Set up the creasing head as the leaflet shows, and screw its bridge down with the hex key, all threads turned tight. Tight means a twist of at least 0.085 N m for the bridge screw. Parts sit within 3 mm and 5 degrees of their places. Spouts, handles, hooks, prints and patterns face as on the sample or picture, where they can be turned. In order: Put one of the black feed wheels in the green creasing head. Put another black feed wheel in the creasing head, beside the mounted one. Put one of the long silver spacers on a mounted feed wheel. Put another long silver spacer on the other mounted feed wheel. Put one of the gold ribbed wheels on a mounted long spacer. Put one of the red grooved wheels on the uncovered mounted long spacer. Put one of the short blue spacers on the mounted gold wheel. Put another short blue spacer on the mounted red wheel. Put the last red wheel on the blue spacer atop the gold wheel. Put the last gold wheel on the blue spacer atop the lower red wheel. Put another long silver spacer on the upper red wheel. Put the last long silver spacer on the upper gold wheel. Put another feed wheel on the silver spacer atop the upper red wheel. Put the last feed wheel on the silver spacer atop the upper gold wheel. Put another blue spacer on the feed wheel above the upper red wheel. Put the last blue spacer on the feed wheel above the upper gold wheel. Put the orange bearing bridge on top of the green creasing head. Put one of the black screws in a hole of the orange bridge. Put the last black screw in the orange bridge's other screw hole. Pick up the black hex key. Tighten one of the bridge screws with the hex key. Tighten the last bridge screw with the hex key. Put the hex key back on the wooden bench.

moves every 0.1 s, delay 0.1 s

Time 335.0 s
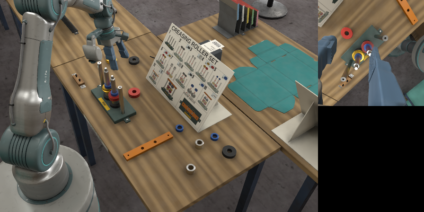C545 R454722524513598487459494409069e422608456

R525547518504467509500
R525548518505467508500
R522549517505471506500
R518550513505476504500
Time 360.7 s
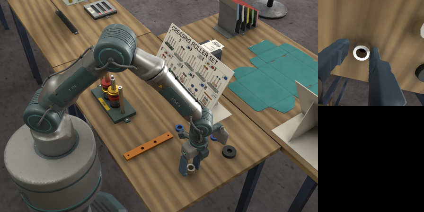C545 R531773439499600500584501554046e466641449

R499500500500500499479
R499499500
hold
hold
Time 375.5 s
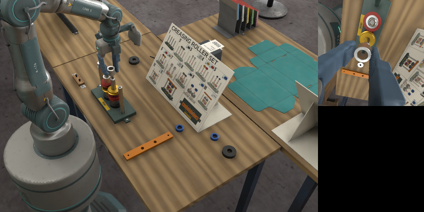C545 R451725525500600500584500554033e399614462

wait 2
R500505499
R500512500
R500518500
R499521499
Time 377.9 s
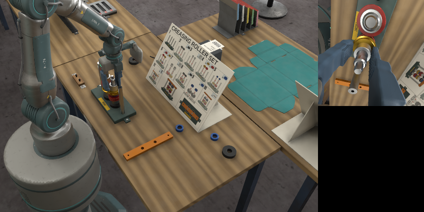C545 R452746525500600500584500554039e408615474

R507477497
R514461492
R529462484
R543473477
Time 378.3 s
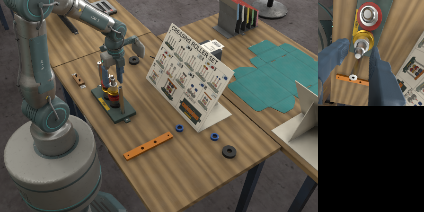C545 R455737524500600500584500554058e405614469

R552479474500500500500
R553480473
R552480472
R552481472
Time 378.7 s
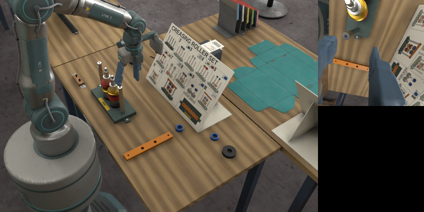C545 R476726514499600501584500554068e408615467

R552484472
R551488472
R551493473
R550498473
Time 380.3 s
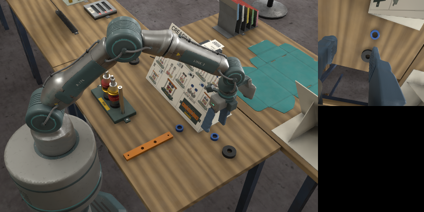C545 R559748470499600500584501554068e472647464

R533536483
R520534489
R508521495
R502507499
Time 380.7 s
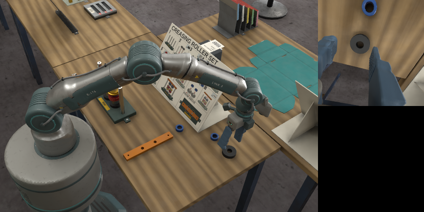C545 R574763463499600500584501554068e485665461

hold
hold
hold
hold
R498499500
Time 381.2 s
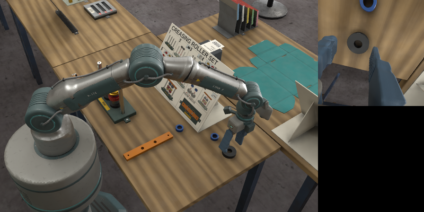C545 R575765463500600500584500554068e486666461

hold
R498498501
hold
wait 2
R497509498
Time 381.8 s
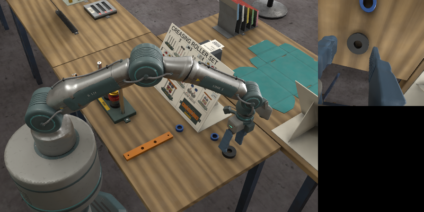C545 R575765463500600500584500554068e486666461

R496518498
R497521498
R498516500
R498511500
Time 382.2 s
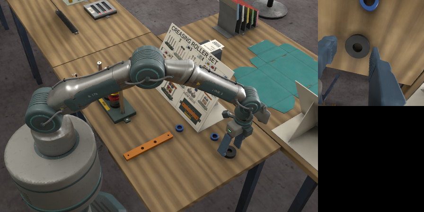C545 R574771462500600500584500554068e487668461

R498505500
R498502500
R498500500500500500479
R499499500
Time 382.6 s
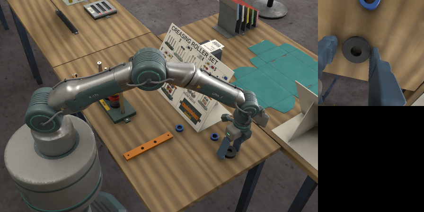C545 R574775462500600500584500554068e488670461

hold
hold
hold
hold
R499473500
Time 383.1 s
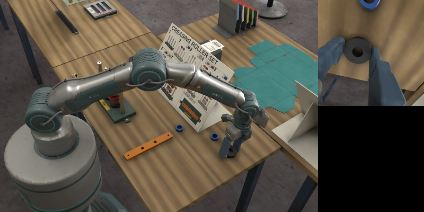C545 R574775462500600500584500554055e488670461

R498448500
R494437503
R488446507
R476457515
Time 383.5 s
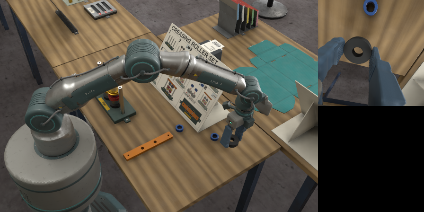C545 R572756463501600500584500554055e483662461

R463466522
R454471526
R451474528
R451475528
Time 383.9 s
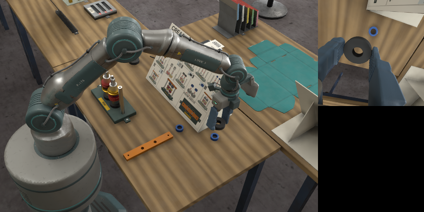C545 R557742473501600500584499554055e470645465

R451475529
R451475529
R451476529
R451477529
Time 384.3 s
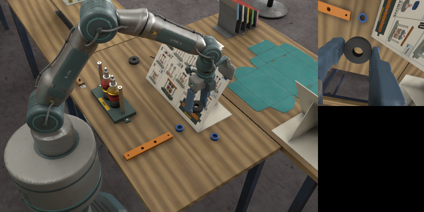C545 R536732485501600500584499554055e452631469

R450479529
R450482529
R450485530
R450488530
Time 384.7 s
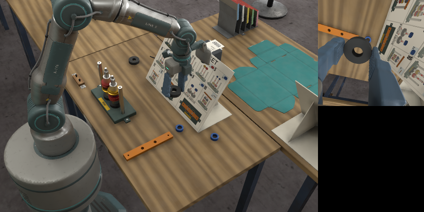C545 R515724498501600500584499554055e434621471

R449491530
R448494531
R447497531
R447500531500500501500
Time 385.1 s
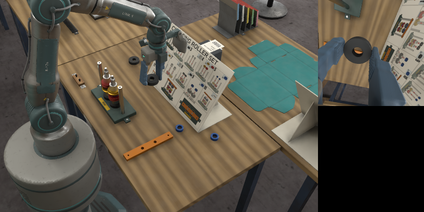C545 R493721511501600500584499554055e419617471

R448501532
R448502532
R448503531
R447503531
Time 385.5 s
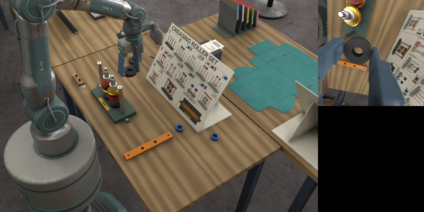C545 R470723524501600499584500554055e408615469

R448503531
R453506529
R461509524
R477506514
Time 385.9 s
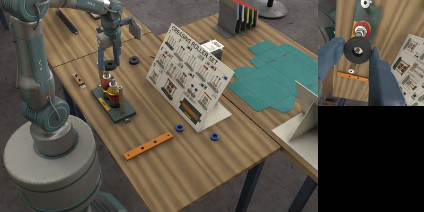C545 R449725537501600500584500554055e403614469

hold
R500499500
hold
hold
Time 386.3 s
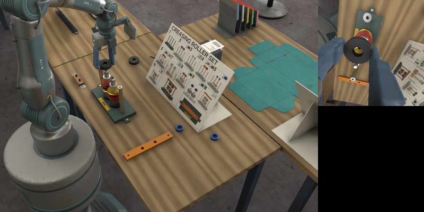C545 R446726539500600500584500554055e403614470

hold
hold
R500499499
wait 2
R499505499
R499511498
R499517498
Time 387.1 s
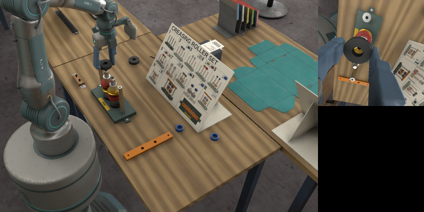C545 R446727539500600500584500554055e403614470

R500520499
R500518499
R500514499
R499511499
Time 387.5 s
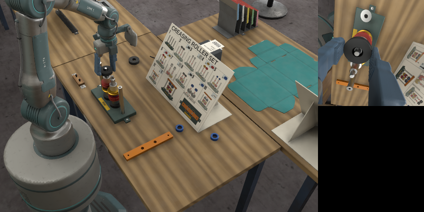C545 R446736539499600500584500554055e406615475

R499509499
R499505499
R500502499500500500510
R500500499500500500506
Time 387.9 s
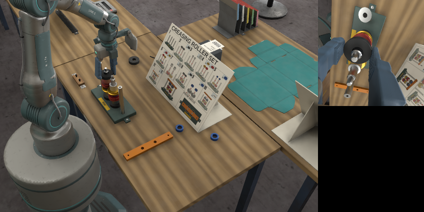C545 R446740539500600500584500554055e408616477

hold
hold
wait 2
R500498500
R500493500
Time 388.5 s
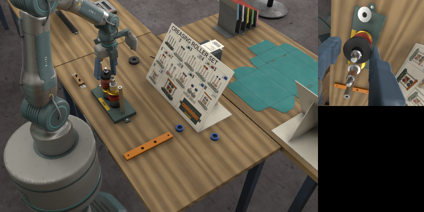C545 R446740539500600500584500554061e408616477

R500473500
R501455501500500500507
R502458507
R506475517
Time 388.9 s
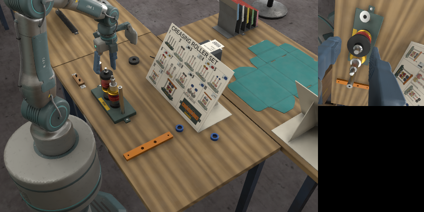C545 R446730540500600500584500554061e404615472

R511499531
R514518540
R515527545
R515528545
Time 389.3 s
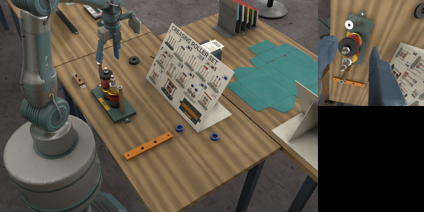C545 R451728552499600499584501554068e410617481

R515529545501500499500
R515529545
R515529546
R516529546
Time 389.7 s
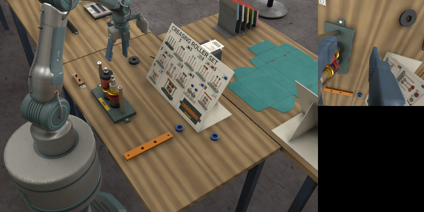C545 R457740572500600499584501554068e420626502

R516529545
R516529545
R516529546
R516528545
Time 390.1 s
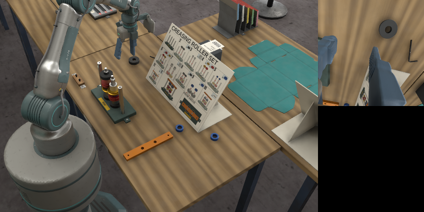C545 R464753592500600499584501554068e428640520

R514524538
R510518528
R505509515
hold
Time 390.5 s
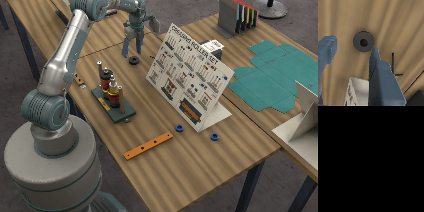C545 R470764609500600499584501554068e433656534

hold
hold
hold
hold
hold
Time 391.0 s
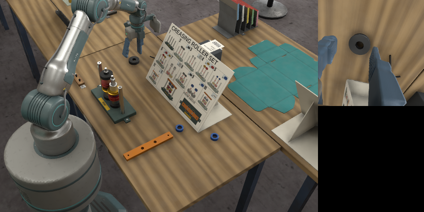C545 R471765610500600500584500554068e433657534

R501498498
hold
hold
hold
R500509498
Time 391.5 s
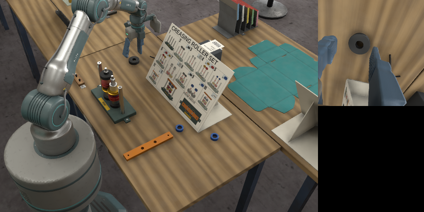C545 R471765610500600500584500554068e433657534

R500519498
R500522498
R500517498
R499511498
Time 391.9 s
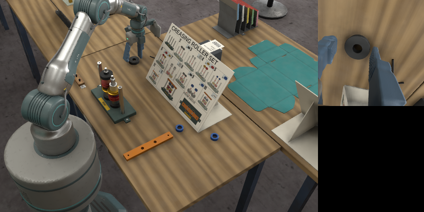C545 R471773610500600500584500554068e434660536

R500505499
R500501499
R500500499500500500479
hold
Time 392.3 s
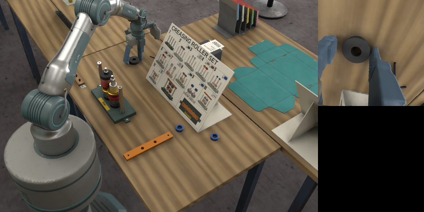C545 R471775610500600500584500554068e435662537

hold
hold
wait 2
R500473498
R499449496
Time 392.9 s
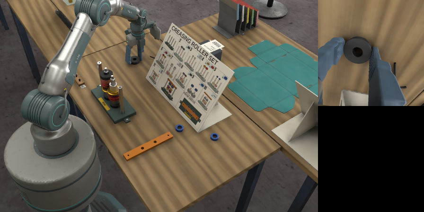C545 R471775610500600500584500554055e435662537

R497442487
R495453474
R493464460
R490471449
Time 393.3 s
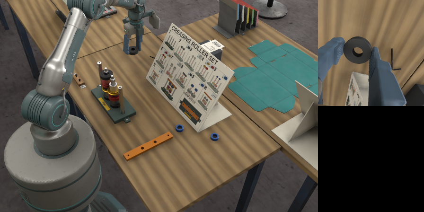C545 R470755605500600500584500554055e431649528

R489475443
R489475442
R489476443
R488476443
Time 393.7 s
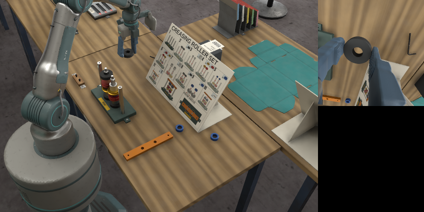C545 R465744582500600501584499554055e425632510

R488476443
R489476442
R489476442
R489476443
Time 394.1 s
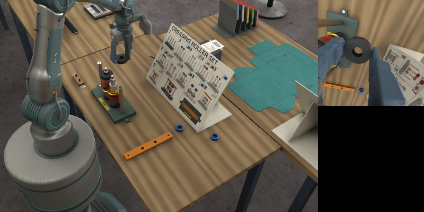C545 R460734558500600501584499554055e416620489

R488475443
R489478446
R491491458
R495505473
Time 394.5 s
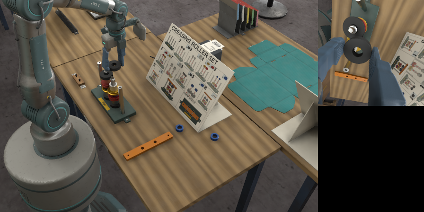C545 R455725533500600501584499554055e404614468

R498508487
hold
R499498499500500500500
R499498499
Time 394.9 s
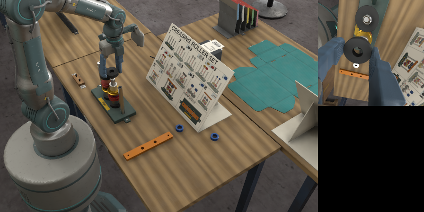C545 R454727526500600499584500554055e401614465

R499499499
R499504499
R500510500
R500516500
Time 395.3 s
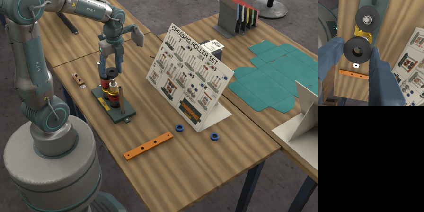C545 R454727526500600500584500554055e402614465

R500520500
R499518499
R499514499
R499511499
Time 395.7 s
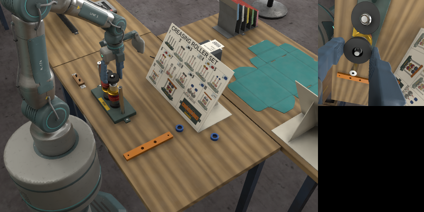C545 R454736527500600500584500554055e405614469

R499509499
R499505499
R499502499500500500510
R500500499500500500506
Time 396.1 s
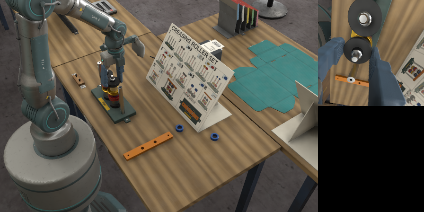C545 R454740527500600500584500554055e407615471

hold
hold
hold
hold
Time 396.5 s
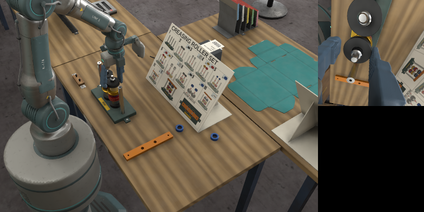C545 R454740526500600500584500554061e407615472

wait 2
R500498500
R500493501
R500471500
R502452498500499500485
R511459493501493500500
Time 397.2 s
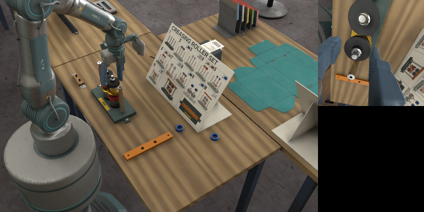C545 R455735527500600500584500554061e405614469

R523480488500486500500
R536505482500479501500
R544522477500474501500
R548530474500472500500
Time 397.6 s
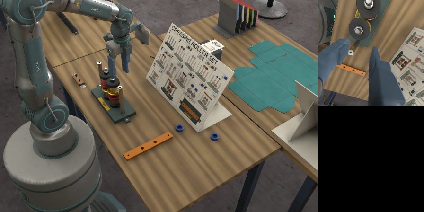C545 R464726522499600500572500569046e404614467

R549531473500471499500
R548531473500470499500
R548531473500470499500
R548531474500471499500
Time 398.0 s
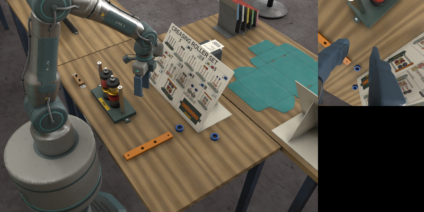C545 R485739512499600500537500593046e421617473

R548531474500471499500
R549531474500471498500
R546531475500472498500
R535533481500478499500
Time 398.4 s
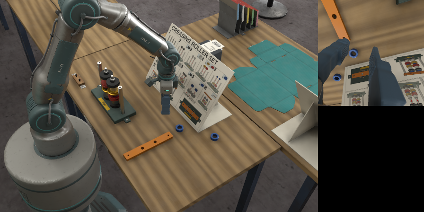C545 R506753500499600500494500600046e441625476

R523532488500485499500
R511520494
hold
R499498500500500499500
